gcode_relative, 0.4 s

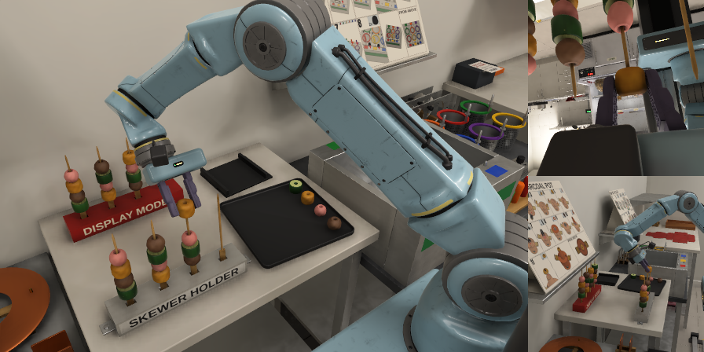R 465 271 197, -65 0 -76, -1 -100 0, 30. Base. Camera -94 481 669, 67 -47 -57, -57 -82 0

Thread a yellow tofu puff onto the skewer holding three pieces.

G91 G1 X-1.8 Y0.0 Z-39.9 A0.0 B0.0 C0.0 S29.3
